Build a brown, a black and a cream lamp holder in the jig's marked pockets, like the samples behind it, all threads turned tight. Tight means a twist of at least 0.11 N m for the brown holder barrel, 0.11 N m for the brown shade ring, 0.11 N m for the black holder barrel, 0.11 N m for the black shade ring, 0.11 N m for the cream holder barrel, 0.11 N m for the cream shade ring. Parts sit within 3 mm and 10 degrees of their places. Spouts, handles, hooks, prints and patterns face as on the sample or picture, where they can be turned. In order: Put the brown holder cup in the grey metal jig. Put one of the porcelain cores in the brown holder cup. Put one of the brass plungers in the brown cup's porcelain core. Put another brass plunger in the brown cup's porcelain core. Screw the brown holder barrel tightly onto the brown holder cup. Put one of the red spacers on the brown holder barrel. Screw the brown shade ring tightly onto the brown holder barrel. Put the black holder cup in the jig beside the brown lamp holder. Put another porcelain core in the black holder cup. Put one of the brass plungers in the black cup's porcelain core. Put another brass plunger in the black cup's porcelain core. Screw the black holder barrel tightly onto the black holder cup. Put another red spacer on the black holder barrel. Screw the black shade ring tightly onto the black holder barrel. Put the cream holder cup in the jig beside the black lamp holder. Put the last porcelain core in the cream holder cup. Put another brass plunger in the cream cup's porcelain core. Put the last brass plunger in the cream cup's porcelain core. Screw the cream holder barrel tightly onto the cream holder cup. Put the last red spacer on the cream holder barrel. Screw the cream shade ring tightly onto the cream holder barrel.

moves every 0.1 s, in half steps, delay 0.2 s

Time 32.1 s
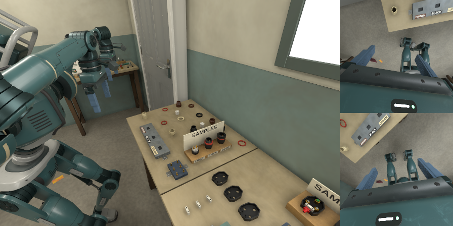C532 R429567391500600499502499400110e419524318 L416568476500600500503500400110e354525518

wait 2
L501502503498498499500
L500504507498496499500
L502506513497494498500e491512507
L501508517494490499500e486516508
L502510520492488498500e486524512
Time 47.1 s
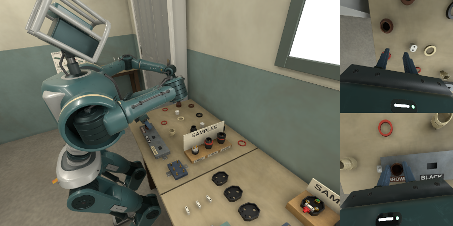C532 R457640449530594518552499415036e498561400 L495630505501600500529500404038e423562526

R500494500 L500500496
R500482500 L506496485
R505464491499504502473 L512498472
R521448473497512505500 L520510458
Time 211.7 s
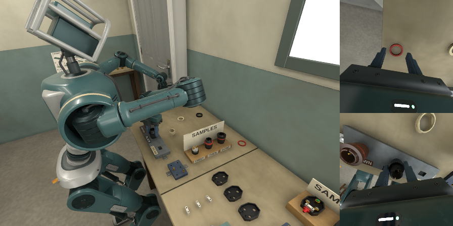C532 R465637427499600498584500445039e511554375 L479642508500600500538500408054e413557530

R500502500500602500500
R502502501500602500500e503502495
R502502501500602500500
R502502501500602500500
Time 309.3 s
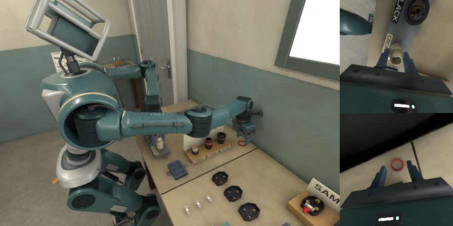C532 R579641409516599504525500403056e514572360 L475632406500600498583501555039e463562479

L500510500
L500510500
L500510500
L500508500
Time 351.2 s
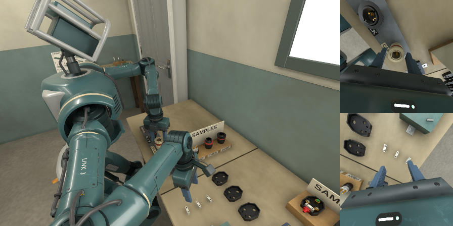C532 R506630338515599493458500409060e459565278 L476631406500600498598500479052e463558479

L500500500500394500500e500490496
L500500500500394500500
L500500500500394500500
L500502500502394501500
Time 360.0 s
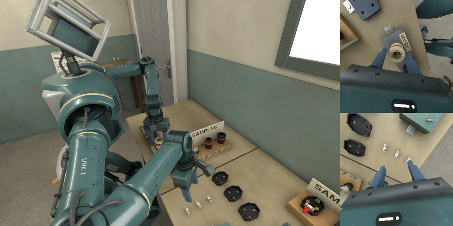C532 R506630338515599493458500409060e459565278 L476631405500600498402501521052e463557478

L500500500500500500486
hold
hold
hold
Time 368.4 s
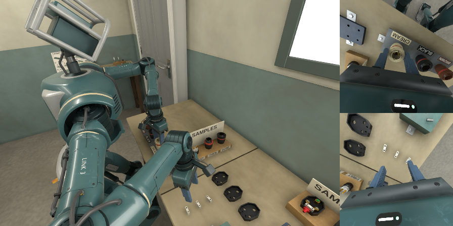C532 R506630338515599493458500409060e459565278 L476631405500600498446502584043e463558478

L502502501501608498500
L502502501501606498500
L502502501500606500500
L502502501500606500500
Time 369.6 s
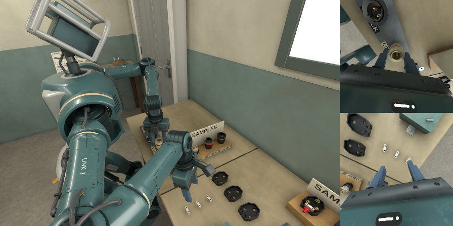C532 R506630338515599493458500409060e459565278 L475632406500600499596500471043e463559478

L501500498498606499500
L501500498498606499500
L501500498500606500500
L501500498500606500500e500492500
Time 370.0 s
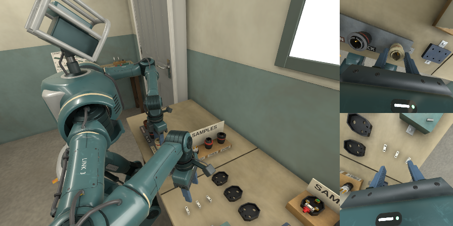C532 R506630338515599493458500409060e459565278 L476632406500600499545499411043e463559478

L500500500498606499500
L500500500498606499500
L500500500500608500500
L500500500500608500500
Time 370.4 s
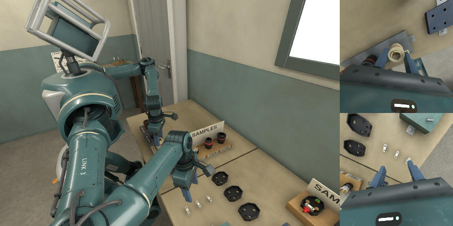C532 R506630338515599493458500409060e459565278 L476632406500600499466499406043e463558478

L500500500500604500500
L500500500500570500500
L500500500500526500500
hold
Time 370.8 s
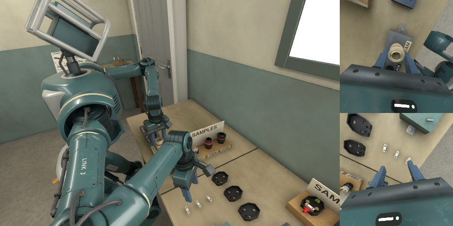C532 R506630338515599493458500409060e459565278 L476632406500600498410499456043e463559478

hold
L500500500500500500510
L500500500500500500509
hold
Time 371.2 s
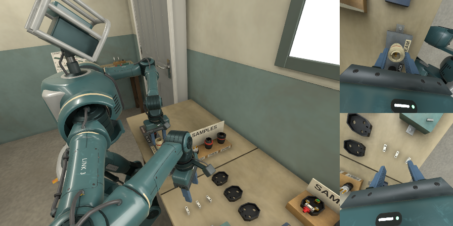C532 R506630338515599493458500409060e459565278 L476632406500600498408499461043e463559478

hold
L500500500500484500500
L500500500500442500500
L500500500500408500500
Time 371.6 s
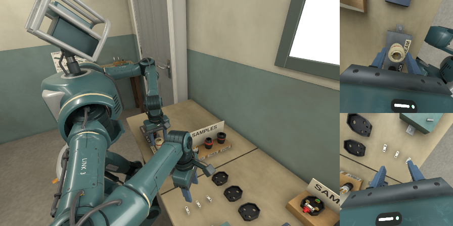C532 R506630338515599493458500409060e459565278 L476632406500600498409499460052e463559478

L500500500502396501500
L500500500502394501500
L500500500500392500500
L498500499500394500500e500496500
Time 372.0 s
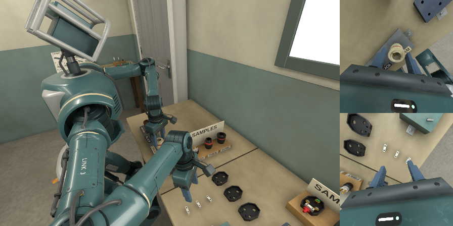C532 R506630338515599493458500409060e459565278 L476632406500600499454499411052e463559478

L498500499500394500500
L500500500500394500500
L500502500500394500500
L500500500500392500500
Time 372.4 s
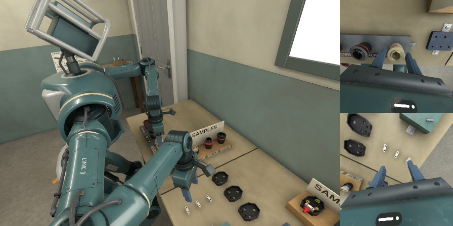C532 R506630338515599493458500409060e459565278 L476632405500600499533499406052e464559478

L500500500500394500500
L500500500499394502500
L500500500499394502500
L500500500500394500500e499490502
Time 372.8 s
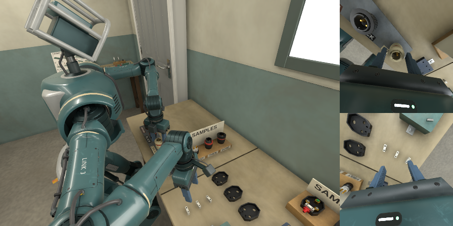C532 R506630338515599493458500409060e459565278 L476632405500600499591500459052e463559478

L500500500500392500500
L500500500502394501500
L502498501500394500500
L500500500500394500500
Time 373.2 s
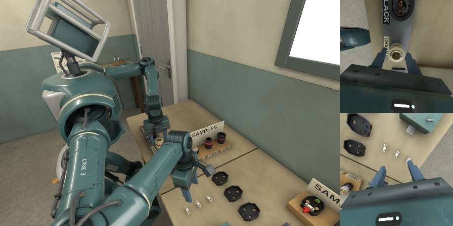C532 R506630338515599493458500409060e459565278 L476632405499600498592501539052e463558478

L500500500500394500500
L500500500502394501500
L500500500502394501500
L500500500500394500500
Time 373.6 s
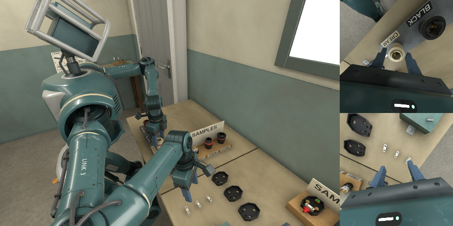C532 R506630338515599493458500409060e459565278 L476632406500600498536502593052e463558478

L500500500500394500500
L502500501500394500500
L500500500500394500500
L500500500500394500500
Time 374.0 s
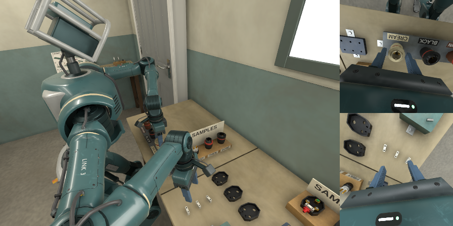C532 R506630338515599493458500409060e459565278 L476632406500600498457502590052e463558478

L500500500500394500500
L500500500502410501500
L500500500499452502500
hold
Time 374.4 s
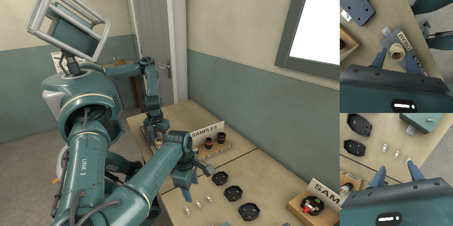C532 R506630338515599493458500409060e459565278 L476632406501600498405501532052e463558478

hold
L500500500500500500486
hold
hold
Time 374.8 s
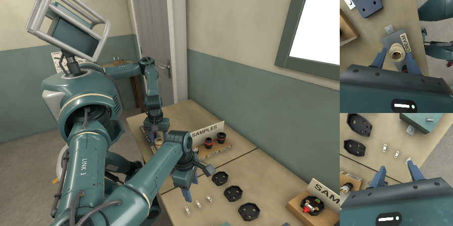C532 R506630338515599493458500409060e459565278 L476632406500600498402501519052e463558478

hold
L500500500500518500500
L500500500500560500500
L500500500501594498500
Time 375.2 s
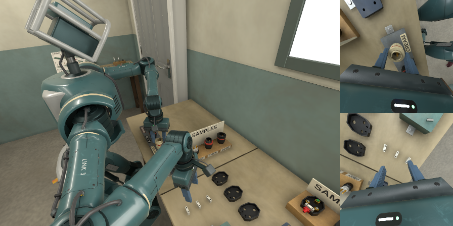C532 R506630338515599493458500409060e459565278 L476632406500600498402501521043e463558478

L500500500501606498500
L500500500500608500500
L500500500500608500500
L500500500500608500500
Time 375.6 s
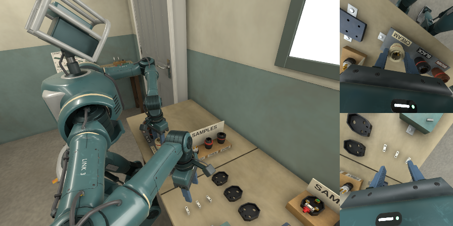C532 R506630338515599493458500409060e459565278 L476632406500600498438502579043e463558478

L500500500501608498500
L500500500498608499500
L500500500498608499500e499492502
L500500500500608500500
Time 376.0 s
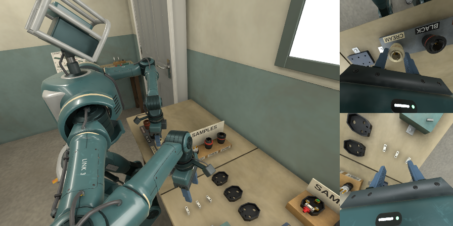C532 R506630338515599493458500409060e459565278 L476632405500600498516502599043e463559478

L500500500501608498500
L502500501498608499500
L502500501498608499500
L502500501501608498500
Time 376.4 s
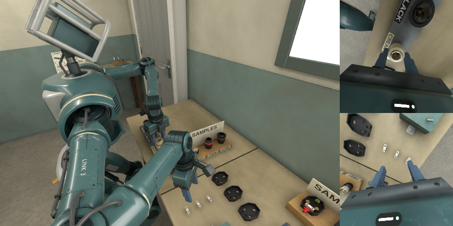C532 R506630338515599493458500409060e459565278 L475632405500600498583501556043e463558478

L500500500501608498500
L502500501500608500500
L502500501500608500500
L500500500499606497500
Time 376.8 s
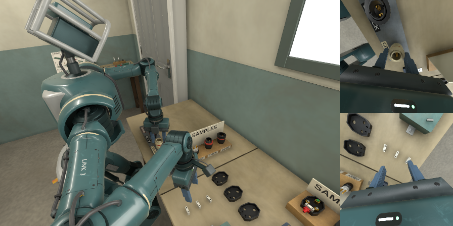C532 R506630338515599493458500409060e459565278 L475632406499600498597500476043e463559478

L501500498499608497500e500492500
L501500498500600500500
L501500498500580500500
L501500498498562499500
